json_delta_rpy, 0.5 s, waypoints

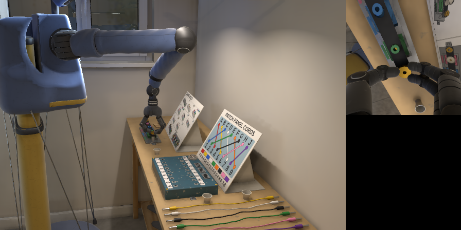R 540 -200 920, 0 0 -100, 77 -64 0, 17, tips 0 -20 157, 15 19 159, -15 21 160. Base. Camera -225 -1920 1566, 45 85 -27, 89 -46 2

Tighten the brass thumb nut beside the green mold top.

{"arm": {"position": {"x": 0.5, "y": 0.1, "z": -0.5}, "rotation": {"roll": -0.2, "pitch": -0.1, "yaw": -51.7}, "grip": 0.02, "thumb": {"thumb_x": 0.0, "thumb_y": 2.5, "thumb_z": -1.0}, "index": {"index_x": 0.0, "index_y": -1.5, "index_z": -1.0}, "middle": {"middle_x": 0.0, "middle_y": -3.3, "middle_z": -1.9}}}
